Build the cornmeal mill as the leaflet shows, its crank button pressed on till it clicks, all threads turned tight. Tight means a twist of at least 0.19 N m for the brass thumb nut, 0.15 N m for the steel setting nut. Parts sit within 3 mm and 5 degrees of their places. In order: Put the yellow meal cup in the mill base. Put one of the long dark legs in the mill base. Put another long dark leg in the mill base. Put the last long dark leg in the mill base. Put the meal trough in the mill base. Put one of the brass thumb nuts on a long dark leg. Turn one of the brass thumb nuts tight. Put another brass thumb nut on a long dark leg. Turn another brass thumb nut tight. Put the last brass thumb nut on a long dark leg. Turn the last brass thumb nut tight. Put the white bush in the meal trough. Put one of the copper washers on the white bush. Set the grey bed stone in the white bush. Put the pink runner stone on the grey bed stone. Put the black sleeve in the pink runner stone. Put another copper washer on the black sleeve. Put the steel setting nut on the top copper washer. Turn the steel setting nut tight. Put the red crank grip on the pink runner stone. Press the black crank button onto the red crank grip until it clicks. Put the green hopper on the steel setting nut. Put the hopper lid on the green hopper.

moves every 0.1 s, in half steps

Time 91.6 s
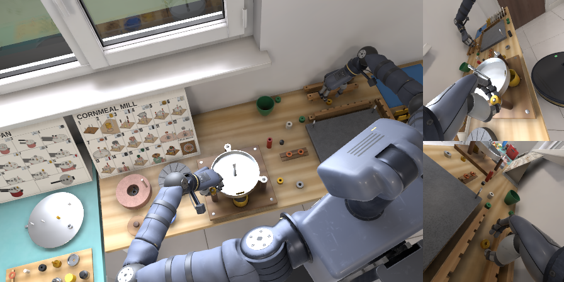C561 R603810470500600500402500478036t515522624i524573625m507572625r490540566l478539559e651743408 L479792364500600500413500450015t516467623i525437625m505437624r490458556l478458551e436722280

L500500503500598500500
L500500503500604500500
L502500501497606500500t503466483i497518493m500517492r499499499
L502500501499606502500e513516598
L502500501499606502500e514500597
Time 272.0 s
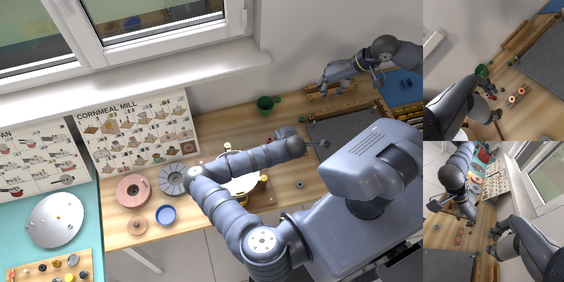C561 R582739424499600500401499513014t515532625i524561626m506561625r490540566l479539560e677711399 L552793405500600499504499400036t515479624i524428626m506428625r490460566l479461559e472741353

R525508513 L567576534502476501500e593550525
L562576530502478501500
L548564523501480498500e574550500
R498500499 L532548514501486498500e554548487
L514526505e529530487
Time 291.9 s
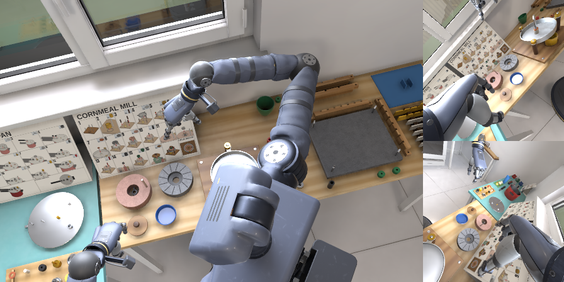C561 R462740399500600500409500459072t515488623i516606624m506544574r490540566l479539560e559710425 L413763318500600500491500400031t515485624i515422625m506456575r490460566l479461560e402722215

B500500433
B500500439
B500500445
B500500453
L499500498 B500500461
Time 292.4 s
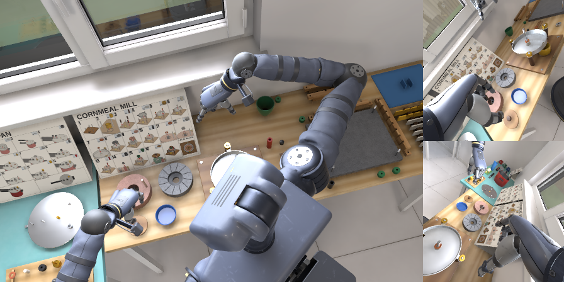C561 R488739409500600500402500481072t515488623i516606624m506544574r490540566l479539560e588710413 L422763341500600500469500405031t515485624i515422625m506456575r490460566l479461560e389722243

R497498499 B500500470
B500500478
L499500498 B500500488
R498500497500498500500 L498500497
hold
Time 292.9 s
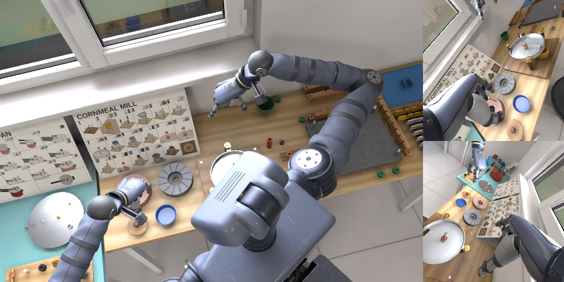C561 R496739411500600500401500487072t515488623i516606624m506544574r490540566l479539560e596710408 L426763348500600500462500408031t515485624i515422625m506456575r490460566l479461560e386722252

R499500498
hold
hold
R482502494500496500500t500506502i499494502 L504510517500504500500
R460508486500492503500t500511501i499489501 L507524538502510499500
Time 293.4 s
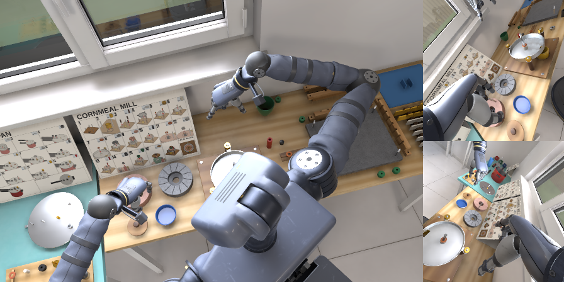C561 R493740410499600500401499484067t515491624i515602625m506544574r490540566l479539560e594711410 L426764350500600500460500408031t515485624i515422625m506456575r490460566l479461560e386722254

R439528482500486503500t500511501i500488501 L508546558503518498500
R430550479500482503500t500511500i500489500 L507562569506522498500
R431566478500480503500t500511500i500488500 L509572572506522498500
R438572480500480503500t500511500i500488500 L510576567506522498500
R444576481498480504500t500511500i500491500 L510578561506522498500
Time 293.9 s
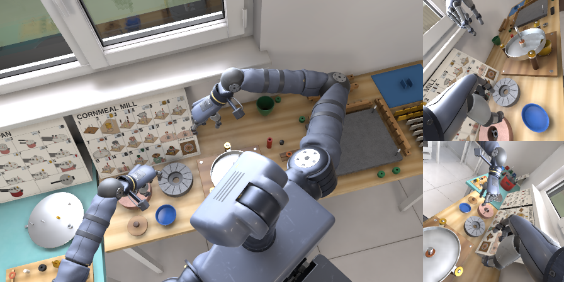C561 R476755405497600499405497467038t515510625i515581625m506544574r490540566l479539560e578721416 L429782368503600504442505418031t515485624i515422625m506456575r490460566l479461560e388733271

R447578481498480504500t500505500r500500499l500500499 L511582555505524496500
R449580482501482504500t499500500r500501500l501500500 L507590548505524496500
R451582483501482504500t500499500i500498500r500501500 L504590540506522498500
R455584485498480504500t501509499i501490499m500500498r500500499l500501499e453540496 L503574523504518499500e525532534
R456586484498480504500t500502500i500500499m500499500r500499500l500501500 L502554512503512500500
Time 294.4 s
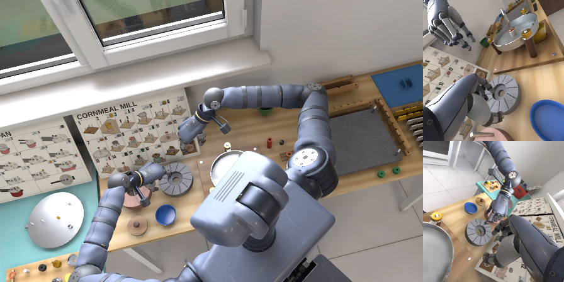C561 R462778400495600496413494450027t516517624i516573625m506544573r490541565l479539559e564734417 L431804379507600506427509432031t515485624i515422625m506456575r490460566l479461560e396745284

R458584485500482503500t500501500i500503500m500500501 L500528503502506499500
R459586484500480503500r500500501l500500501
R459586487498480504500 L500498500
R464586487498482504500
R473570491500486503500
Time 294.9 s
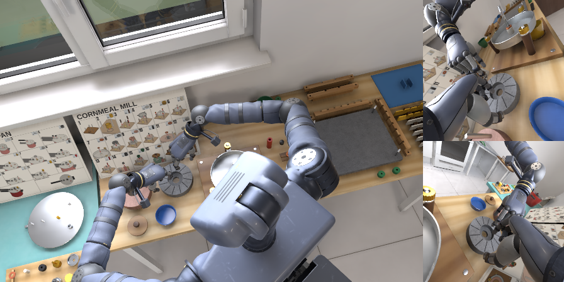C561 R451802396493600493424491436031t515515625i515578625m506544574r490540566l479539560e550747412 L431807379508599506426510433031t515485624i515422625m506456575r490460566l479461560e397747285

R479550493500490503500 L500500500
R489524496501494502500
R499506498
R500498500500500500500
hold
hold
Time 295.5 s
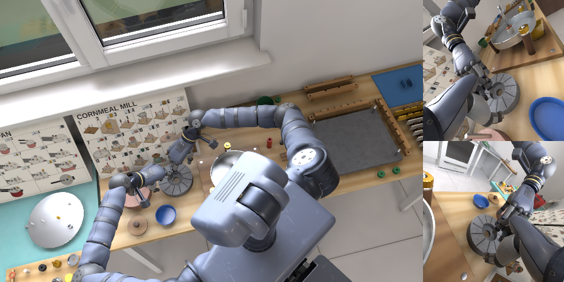C561 R449807396493600493426490433031t515515625i515578625m506544574r490540566l479539560e546750410 L431807379508599506426510433031t515485624i515422625m506456575r490460566l479461560e397747285

R500508500 L500508500
R503520500 L500520500
R502532499 L503532500
R500538500 L503538500501500502500
R500532500 L500530500
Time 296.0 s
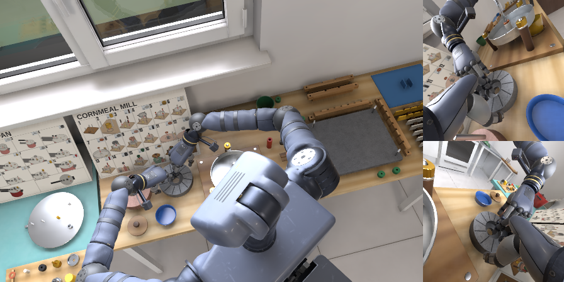C561 R449813396493599493426490433031t515515625i515578625m506544574r490540566l479539560e545753408 L431813379507600507426510433031t515485624i515422625m506456575r490460566l479461560e399750286

R500518500e497500500 L499518498
L500508500
hold
R501500502
Rt500505500i500496500 Lt500495500i500504500
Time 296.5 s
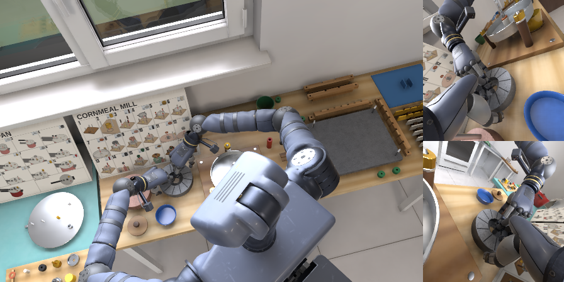C561 R449815396493600493426490433031t515515625i515578625m506544574r490540566l479539560e544753408 L431815379507600507426510433031t515485624i515422625m506456575r490460566l479461560e400751286

R500500500t500506500i500490500 Lt500493500i500508500
Rt500506500i500493500 Lt501489499i501511499m500500498r500500499l500500499
Rt500505500i500495500 Lt500498500i500502500m500500499r499500500l499500500
Rt500504500i499500500 Lt500498500i500503500
Rt500506499i500492499r500500499 Lt501482496i502519495m500500499r500500498l500499499
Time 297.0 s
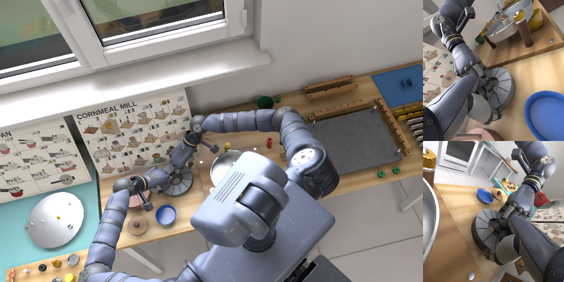C561 R449815396493600493426490433021t515522625i515572626m506544574r490540566l479539560e544753408 L431815379507600507426510433021t515478624i516429626m506456573r490460566l478461559e400751286

Rt502522494i503476493m500500497r500500497l500500498 Lt503466488i505534487m500500497r500500497l501500497
Rt504536486i506463484 Lt504459482i506540481l501499497
Rt504536486i506463484m500500497r500500497l501500497 Lt504462484i507538483m500500497r500500497l501499497
Rt503534487i505465486m500500497r500500497 Lm500500497r500500497
Rt503532488i505467487m500500497r500500497l501501498 Lt503466487i506535485m500500497l500500498
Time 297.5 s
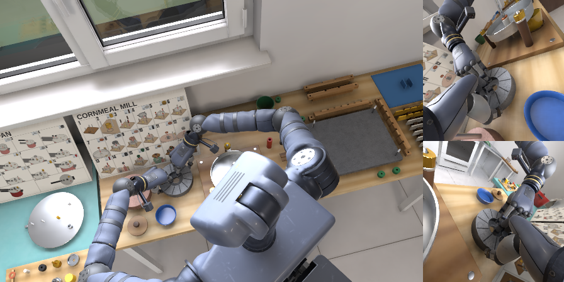C561 R449815396493600493426490433017t515524624i516570625m506544570r490540562l479540556e544753408 L431815379507600507427510433017t516475624i516430625m506456569r490460561l479460555e400751286

Rt502528490i503471489m500500497r500500497l500500498 Lt502471490i504531489m500500497r500500497l500500498
Rt502523493i503475492m500500497r500500497l500500498 Lt501475492i504526491m500500497l500500498
Rt503520495i504479494m500500497l500500498 Lt501481495i504521494m500500497r500499497l500499498
Rt502517496i503482495m500500497r500501497l500501498 Lt501486497i503516496m500500497l500499498
Rt501515497i502483496m500500497l500501498 Lt500488497i502514496m500499498r500499498
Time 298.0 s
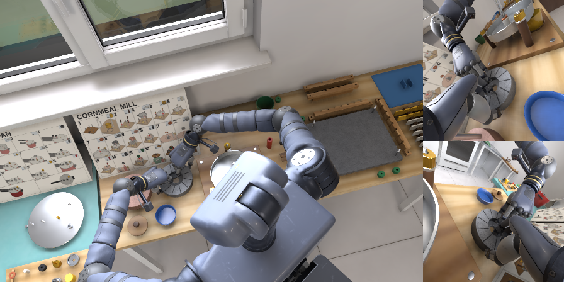C561 R449815396493600493426490433018t515523624i515570625m506544565r490541558l479541553e544753408 L431815379507600507427510433019t516477624i516430625m506456564r490459557l478459552e400751286

R501498502i502484496l500501498 L503498500t500485496i502517496r500499499l500499499
Rt502519495i503481495m500501498r499501499 Lt501479494i503522493m500499499
Ri503480494l500501499 Lt502470490i504530489r500498499
Rr500502499 Lt502468489i504531488
Rt501520494i502478493 L500498500t502467489i505531488
R500494500t501522494i502476493 L502494499t501469489
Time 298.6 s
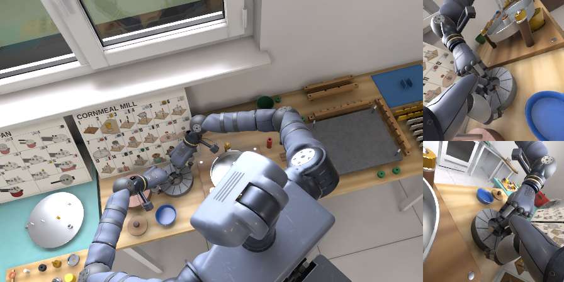C561 R449815396493600493427490433019t516524624i516570625m506545563r490543556l478542551e544753408 L431815380507600507427510432019t518477624i523431626m506455563r490457556l478458551e400751286

R500484500t501524493i503475492 L503486498t500461484i499537483
R501470502t502524493 L502470499t503463486i503536485
R503454500500498500500t502522494i503477493 L506454498500498500500t504468488i504532487
R509438498500496500500t502520495i503479494 L512440496500496500500t504472491i504527490
R514428499500494500500t502519495i503480494 L516426495500494500500t503478494i502522493e478466492
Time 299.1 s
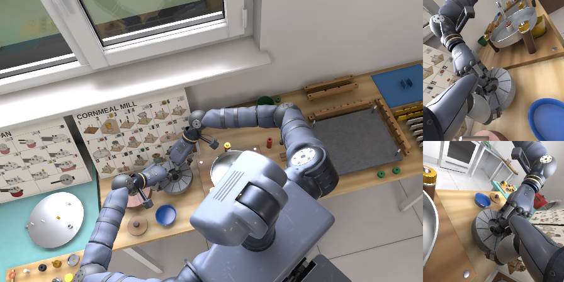C561 R450807396493600493427490432019t515523624i515570626m506545563r490543556l478542551e546749411 L432807379507600507428510432019t514476624i516431625m506455563r490457556l478458551e398747285

R517424499500494500500t502518496i503481495 L519422495500494500500t503483496i502518495e477464493
R520426499500494500500i501482495 L522426495502494499500t502485497i501515496e481468495
R523428500498492501500 L526430494502494499500t503487497i502513497
R527428499498494501500t501517496i502482495 L532428495500494500500
R533432499500494500500t502516496i503483496 L536432494500494500500t503485496i502515496
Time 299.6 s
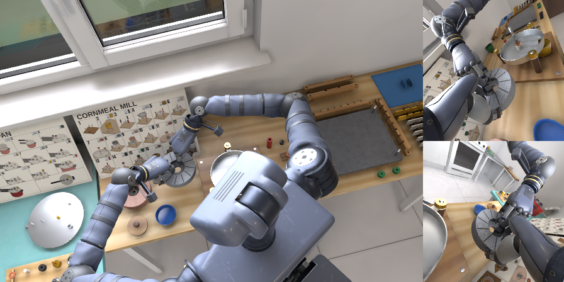C561 R455788396493599493432490428019t515523625i515570626m506545563r490543556l478542551e552742415 L439788378507600507432510428020t515477624i515430626m506455563r490457556l478458551e393739284

R536434500500494500500t502514496i503485496 L539434494500496500500t503481495i502518495
R539438497499496498500i502485496 L542436495499496498500t503478494i502521493
R544440498499496498500t501514497 L547440495500494500500t503476493i503524492
R550444496500496500500t501519495i502480494e542466508 L552444494
R556450496500496500500t502524493i503475492 L556448493500496500500
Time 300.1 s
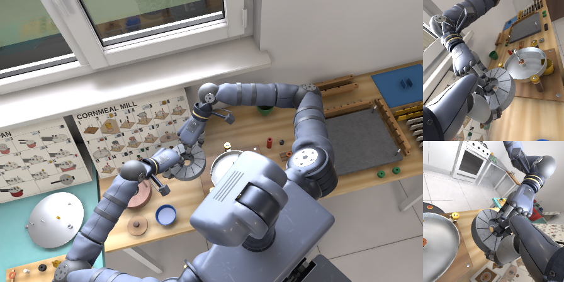C561 R467772396493600493435490425019t515523624i515570626m506545563r490543556l478542551e561734417 L451772377506600508435510425019t515477624i515431625m506455563r490457556l478458551e392733288

R560454495500496500500 L561454493
R563460496500496500500 L566462493500496500500
R566470496t502523494i503477493 L568468492e510488538
R569476496499498498500 L571476492502498499500t503477494i503522493e515492542
R570484495499496498500t502521494i503478493 L573484493500498500500
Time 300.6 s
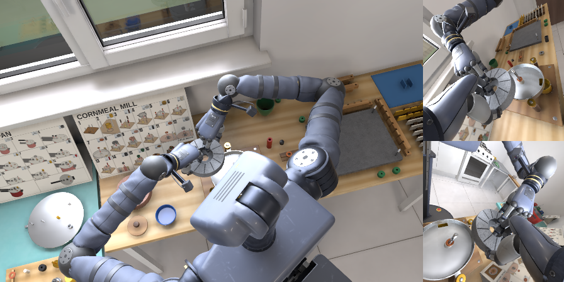C561 R484763395494600493437490423019t514524624i514570625m506545563r490543556l478542551e578726415 L469763376506600508437510423019t515477624i515431625m506455563r490457556l478458551e394731298

R570492495t503519495i504480494 L573490493500498500500t503478494
R572500494t503517496i503482495 L573500493t503479495i503521494
R572508494500498500500t502515497i502483496 L573508493502498499500t503480495i502520494
R562514494t501516496 L563514493i502519495
R546514497 L546514494t503481495
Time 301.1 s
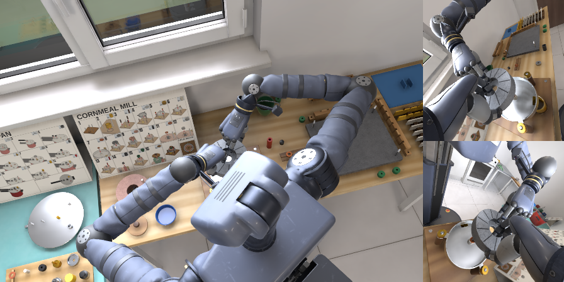C561 R503764393494600493439490421019t515523625i515569626m506545563r490543556l478542551e596717408 L488764374506600508439510422019t515477624i515431625m506455563r490457556l478458551e403734310

R526510497t502515497i502485496 L526510497t503482495i503518495
R509504498t502513497i502487496 L509502498t503483496i503517495
Rt502511498i502488497 Lt502484496i502516495
Ri502489498 Lt502483496i502517495
R502496499t502516496i502485496 L500496497t502480495i502519494
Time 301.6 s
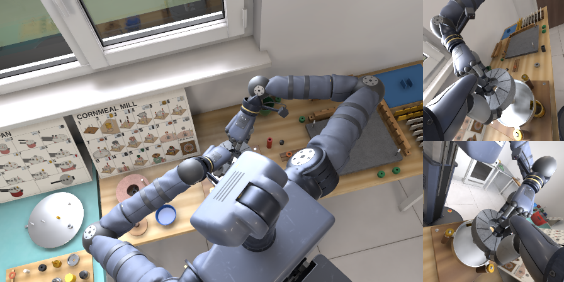C561 R506766393494600492439490421020t515523625i515570626m506545563r490543556l478542551e599715406 L491766374506599508439510422019t515477624i515431625m506455563r490457556l478458551e405736312

R502496499t502519495i502482495 Lt503478494i503522493
Rt502517496 L500496497500498500500t503477494
R502496496 L499496496
Ri503483495 L501496494t503478494
hold
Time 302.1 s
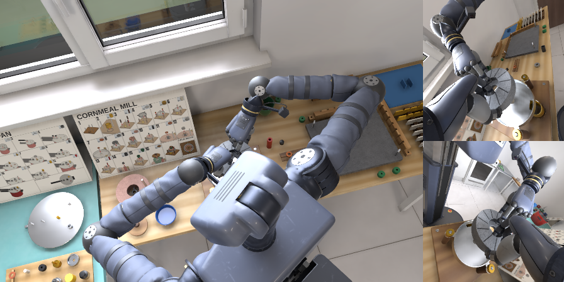C561 R507766393494600492439490421019t515523624i515570626m506545563r490543556l478542551e599715406 L492766373506600508439510421019t515477624i516430625m506455563r490457556l478458551e405736312

hold
Rt502518496i502482495
R500498500t502520495i502479494
R500502497t502521494 L499500498
R500508497t502520495 L498508497
R500518497t502519495i503481494 L499520496
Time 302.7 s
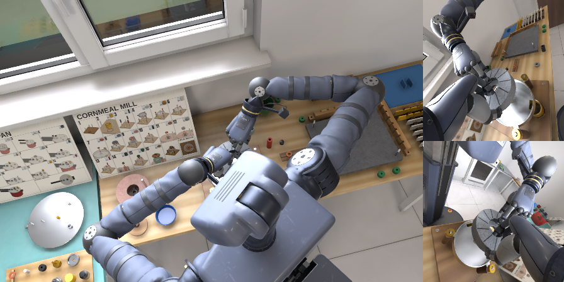C561 R507767393494600493439490421019t515524624i514570625m506545563r490543556l478542551e599715406 L492767373506600508439510421019t515477624i516430625m506455563r490457556l478458551e405737311

R499530498t502517496i503482495 L499530496
R500536500 L500536497t503479495i502521494
R500538500 L499538498
R502540499 L499540498501500502500
R502540499501500502500 L499540498t503481495i503520494
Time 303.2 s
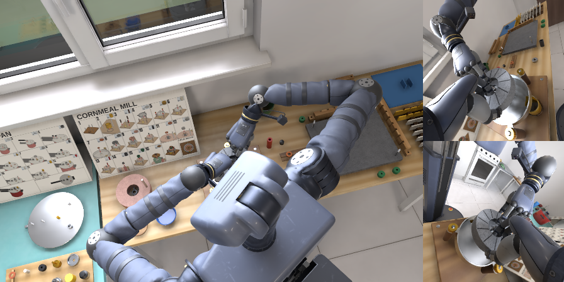C561 R506778393494600492439490421019t514523624i515570626m506545563r490543556l478542551e598718406 L492778373506600508439510421019t515476625i514430626m506455563r490457556l478458551e406743308

R502538499 L499538498t503484496i503517495
R500536497 L499536498t503486496i503515496
R500530497 L500530497t503487497
R500522500 L500522497t503484496i502516496
R500512500 L500512497t502478494i502522493
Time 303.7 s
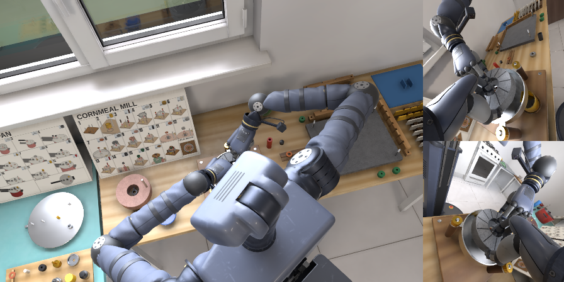C561 R506788393494600493439490421019t515523624i515570626m506545563r490543556l478542551e597722406 L491788373505600508439510421019t516477624i516430626m506455563r490457556l478458551e408748305

R502504499 L500506497t503476493i503524492
R502500499
Lt503477494
hold
hold
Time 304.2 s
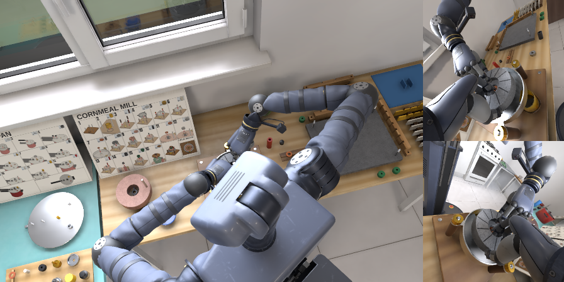C561 R507789393494600493439490421019t515523624i515570626m506545563r490543556l478542551e596722406 L491789373505600508439510421019t516476624i516430626m506455563r490457556l478458551e408749305

R500504500 L500504497t502479494i502523493
R500514500 L500514497i502522493
R500522497 L499524498t502480495i502521494e501504494
R502526499 L499526498t502481495i502520494
R500520500 L499520498t502482495
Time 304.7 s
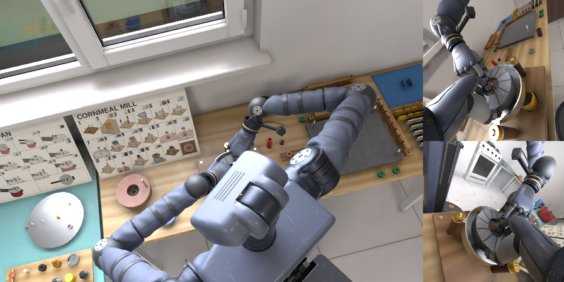C561 R507794393494600493439490421019t515523624i515570626m506545563r490543556l478542551e596724406 L491794373505600508439510421019t515476624i515430626m506455563r490457556l478458551e408750303

R500510500 L500510497t503483496i502519495
Li502518495
Lt503483496
L499500498t503484496i503517495
Lt503485496
R502502499t502513497i502486497 L499502498t502489497i502513497
Rt501504499i501495499 Lt500496499i500505499
